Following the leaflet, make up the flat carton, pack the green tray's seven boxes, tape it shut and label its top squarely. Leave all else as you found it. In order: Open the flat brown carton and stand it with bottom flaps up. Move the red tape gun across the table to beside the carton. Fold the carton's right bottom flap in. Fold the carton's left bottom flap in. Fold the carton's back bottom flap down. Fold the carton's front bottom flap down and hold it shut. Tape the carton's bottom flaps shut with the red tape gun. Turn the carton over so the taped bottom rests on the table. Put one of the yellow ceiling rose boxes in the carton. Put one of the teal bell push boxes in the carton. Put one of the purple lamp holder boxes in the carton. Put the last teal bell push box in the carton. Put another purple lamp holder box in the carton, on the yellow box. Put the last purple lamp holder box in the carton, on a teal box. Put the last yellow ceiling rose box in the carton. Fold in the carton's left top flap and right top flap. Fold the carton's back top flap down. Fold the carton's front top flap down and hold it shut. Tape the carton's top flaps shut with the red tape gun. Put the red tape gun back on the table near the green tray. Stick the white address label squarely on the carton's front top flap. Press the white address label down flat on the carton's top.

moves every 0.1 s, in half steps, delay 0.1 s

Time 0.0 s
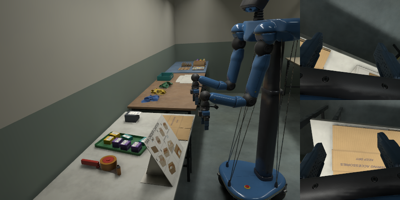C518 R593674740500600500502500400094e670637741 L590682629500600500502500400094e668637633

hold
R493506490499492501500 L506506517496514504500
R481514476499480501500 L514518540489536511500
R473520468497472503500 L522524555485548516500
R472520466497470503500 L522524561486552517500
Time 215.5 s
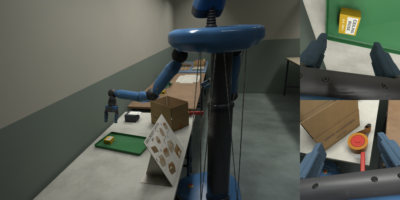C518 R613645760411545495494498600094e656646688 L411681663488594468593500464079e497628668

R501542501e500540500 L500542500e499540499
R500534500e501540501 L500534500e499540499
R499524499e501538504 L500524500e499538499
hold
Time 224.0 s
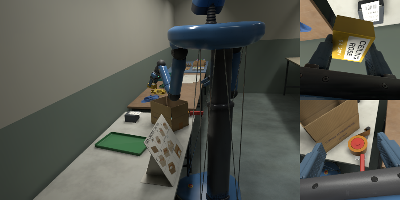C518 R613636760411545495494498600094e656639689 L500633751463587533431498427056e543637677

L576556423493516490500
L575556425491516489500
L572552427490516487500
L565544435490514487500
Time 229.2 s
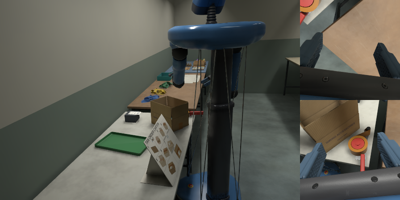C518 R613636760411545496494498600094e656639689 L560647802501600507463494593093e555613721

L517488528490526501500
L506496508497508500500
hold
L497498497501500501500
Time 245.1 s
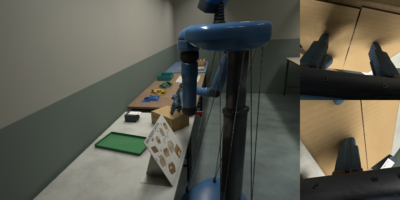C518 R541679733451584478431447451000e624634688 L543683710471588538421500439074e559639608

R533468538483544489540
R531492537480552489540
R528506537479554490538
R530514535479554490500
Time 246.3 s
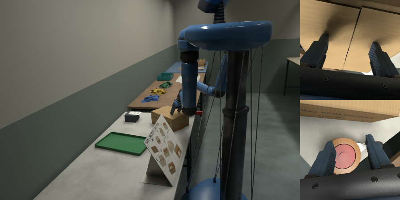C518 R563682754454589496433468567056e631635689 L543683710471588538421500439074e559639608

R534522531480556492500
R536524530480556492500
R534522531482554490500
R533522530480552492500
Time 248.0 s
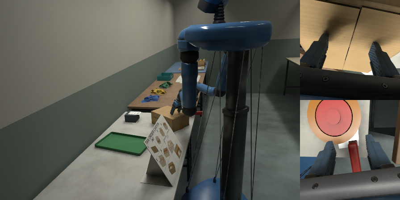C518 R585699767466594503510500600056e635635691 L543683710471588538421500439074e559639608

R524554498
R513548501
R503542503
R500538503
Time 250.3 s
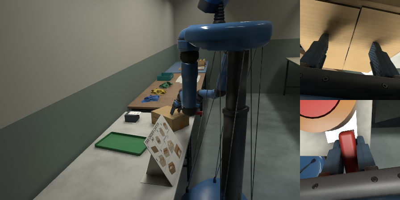C518 R590714767466594504511500599026e635635693 L543683710471588538421500439074e559639608

hold
hold
R497466503
R496430504503498503500
R484416510511488511500
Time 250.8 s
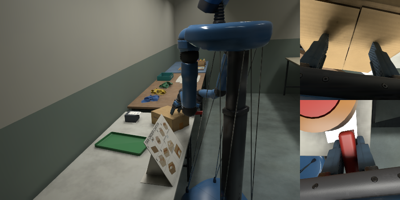C518 R590709767467594504510499599026e635635691 L543683710471588538421500439074e559639608

R475420514518478518500
R466424523528470522500
R459432524534462525500
R456440521537458525500
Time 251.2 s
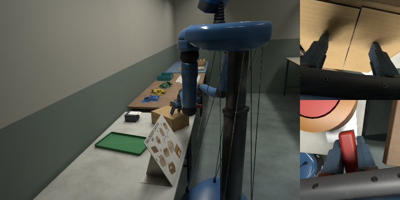C518 R584692770453588512492482598026e637636687 L543683710471588538421500439074e559639608

R455442520538458524500
R455444514540456520500
R453446510540456517500
R452450509538456515500
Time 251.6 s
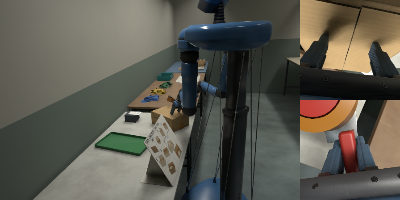C518 R575679773436575518466451581026e637636687 L543683710471588538421500439074e559639608

R451452507540456514500
R451454505541456513500
R449456500541456513500
R448456499541456513500
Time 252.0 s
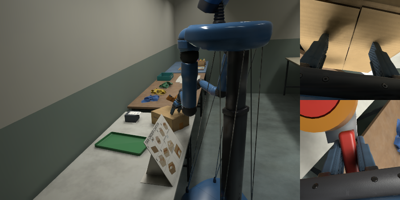C518 R564669774424563516449427546026e635636690 L543683710471588538421500439074e559639608

R446456497541458513500
R446456495543458514500
R446456495544458512500
R446456495544460512500
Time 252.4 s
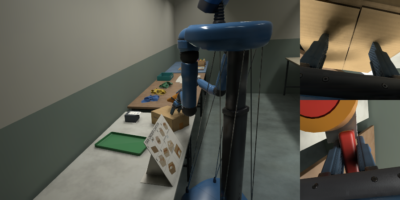C518 R552659773415551508449414501026e632634695 L543683710471588538421500439074e559639608

R445456493544460515500
R445458490544462515500
R448456490545462514500
R449456489545462514500
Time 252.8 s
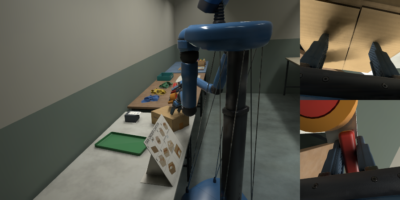C518 R541650771409541498464418457026e627631701 L543683710471588538421500439074e559639608

R449458489544462515500
R448458488545464517500
R449458489547464518500
R450460488547464518500
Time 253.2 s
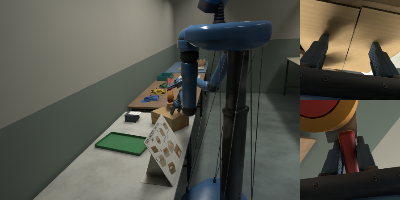C518 R529640768407533486490437423026e621626708 L543683710471588538421500439074e559639608

R452462486547464518500
R453468485547464518500
R453470485547464518500
R457476483547466515500
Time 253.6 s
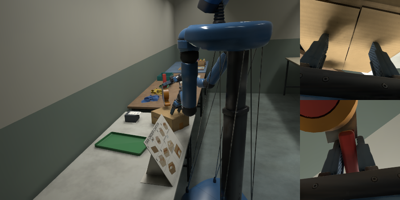C518 R519632764408528471520470407026e614619715 L543683710471588538421500439074e559639608

R457482480547466515500
R462494479543466514500
R463500478540466514500
R466508478538468513500
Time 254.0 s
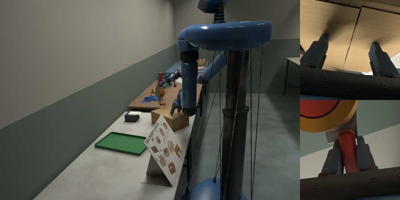C518 R510630760415530457546505411026e605611720 L543683710471588538421500439074e559639608

R469510478535472510500
R480508489523484506500
hold
hold
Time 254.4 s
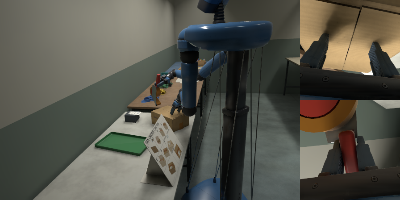C518 R505631755421535450559526424026e600605722 L543683710471588538421500439074e559639608

R501500504500500500500
R500502503
R497506503501500501500e500506500 L496518499e499506499
R497516503e500516500 Le500516500
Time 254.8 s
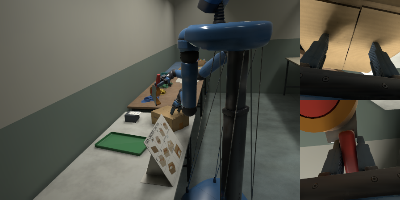C518 R505631756421535450559526424026e601606722 L543683710471588538421500439074e559639608

R500522503e500522500 Le500522500
R500520503e500524500 L496520499e500522500
R499514501e500518500 Le500518500
R499508501
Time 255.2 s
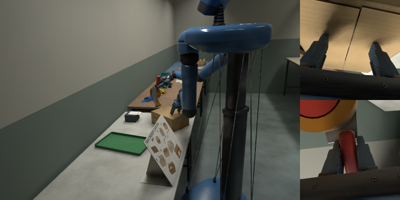C518 R505636756421535450559526424026e601610722 L543683710471588538421500439074e559644609

hold
hold
hold
R490518487497498500500 L494516497
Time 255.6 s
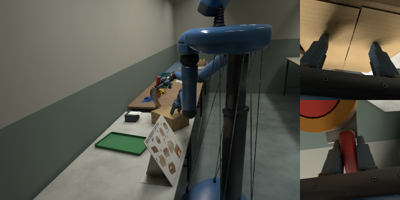C518 R505636756421535450559526424026e601611722 L543683710471588538421500439074e559644609

R483534475496496501500 L493514496497502497500
R487540479496498501500 L494516494
R494538489 L494520494497500500500
R499540496499500499500 L493522496
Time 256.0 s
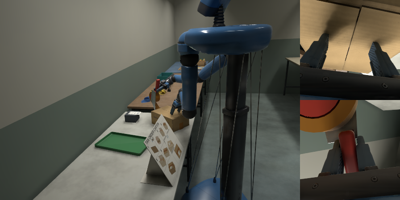C518 R503644751421533448560524424026e599610721 L543683710472588537421500439074e559644609

R499538499499500499500 L493524496
R501524499497500497500
R503512497494500494500
R504504496493500493500
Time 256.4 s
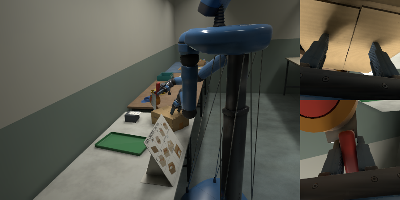C518 R504650750422533447561519423026e598608723 L543683710471588538421500439074e559644609

R503502494493500493500
R501502496491500494500
R501502496489500492500
hold
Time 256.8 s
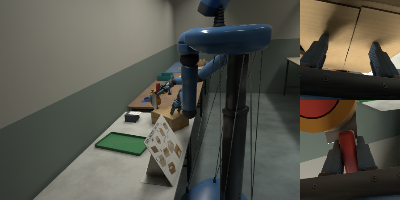C518 R504650750423534446561516423027e598609722 L543683710471588538421500439074e559644609

hold
R500486497
R500470497491500494500
R500464497
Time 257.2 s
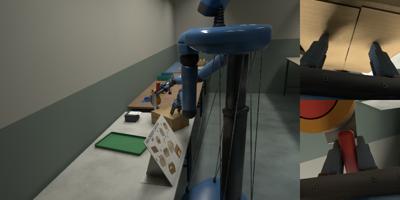C518 R504647750423534446561515422027e599610721 L543683710471588537421500439074e559644609

R501464496491498494500
R501468496496500496500
R503470497499500499500
R504474493500500500500
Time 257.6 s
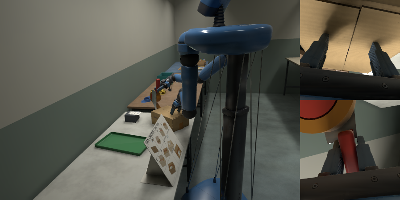C518 R505639749423534446561516423027e600612720 L543683710471588538421500439074e559644609

R507478490503500503500
R511488483503500503500
R515494479501500504500
R518502473500498503500
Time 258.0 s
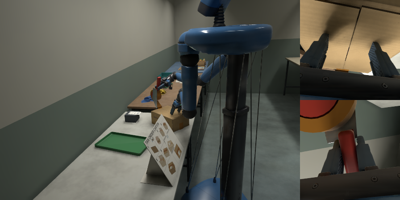C518 R507635746421534448560522423027e604619715 L543683710471588538421500439074e559644609

R522506469499498499500
R529508462497500497500
R534510455497500497500
R535514453496498496500
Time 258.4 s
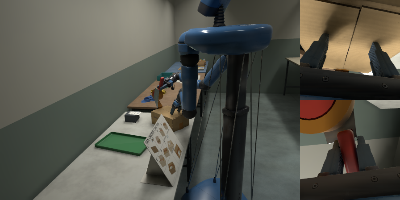C518 R513635738420533449560527424027e610627708 L543683710471588538421500439074e559644609

R532514456499498499500 L493522496
R532516459500500500500 L493512496
R532514456 L490498493
R531514457497498500500 L476486487
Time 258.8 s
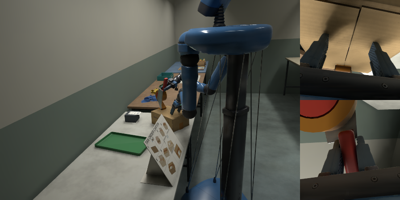C518 R521635729420533450559530425026e617634699 L542683709471589537421500439074e559644609

R528514460 L459476485
R527514465497500497500 L433482473
R528514466497500497500 L409492464
R527514467499500499500 L401502461
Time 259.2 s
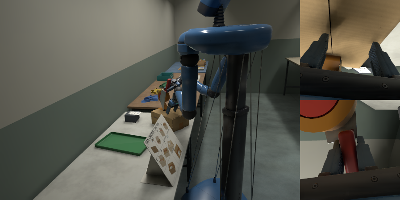C518 R527635721420532450559532426026e623638692 L528680703472589537421500439074e558644605

R525514466499500499500 L406510464
R525514466 L435518475
R528514466497500497500 L466524486
R528514466499500499500 L487530496
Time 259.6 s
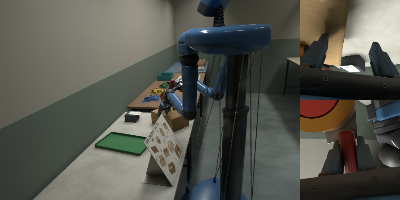C518 R532635714419532451558535427026e629641684 L514683698472589537421500439074e558644602

R530514464 L497530500
R532514459497498497500 L497530500
R534514457499498499500
R535514456500500500500
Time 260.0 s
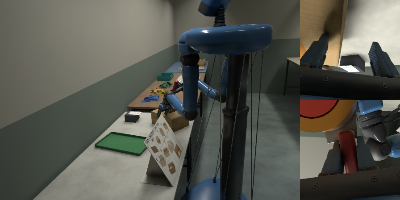C518 R540636704418532452558538428026e636643676 L514684698473588539421502439074e558644602

R537514455500500500500
R539512452
R539512452496500499500
R537512452497500500500
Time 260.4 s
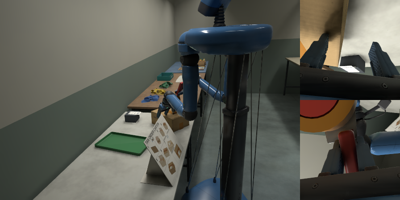C518 R549636693417531453556542429026e646644664 L514684698473588540421503439074e558644602

R535512453499498499500
R537512455499498499500
R538512453500500500500
R539510449504500504500
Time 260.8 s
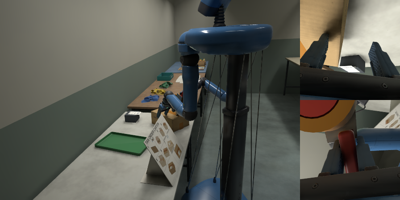C518 R558637682417530454555546430026e657642652 L514684698473588540421503439074e558644602

R541510447511500508500
R541518447517500514500
R541530450521500518500
R534544460520498517500
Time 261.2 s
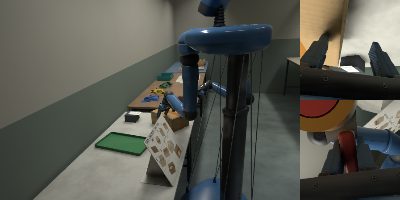C518 R567641670414527458550559436026e671635637 L514684698473588540421503439074e558644602

R524552470518498515500
R511542486521500515500
R501528499523500517500
R497518506521500515500
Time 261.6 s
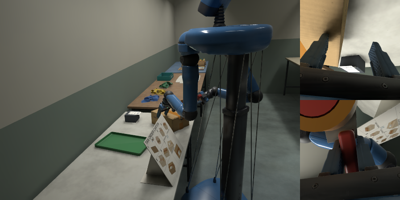C518 R571650665411523461542573447026e678629631 L514684698473588539421503439074e558644602

R496516507517500514500
R496518507514500511500
R494520509514500511500
R493514510513502510500
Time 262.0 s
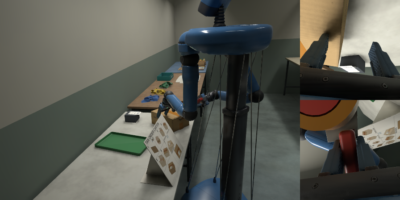C518 R572654665410520462538580453027e678629630 L514684698473588540421503439074e558644602

R492508511
R492504511510502507500
R492502511
R493500510507500507500
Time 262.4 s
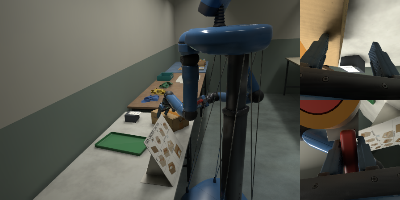C518 R572656665409520463536582455028e679629631 L514684698473588540421503439074e558644602

hold
hold
R490498510
R490502510507502507500
R490504510509502508500
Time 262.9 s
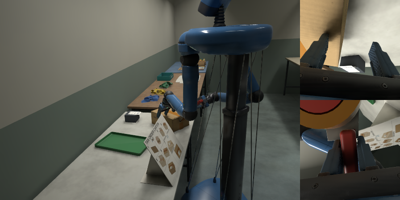C518 R572656665409520463536582455028e678629631 L514684698473588540421503439074e558644602

R493508510510502507500
R493510510510500507500
R492512511511500508500
R492510511
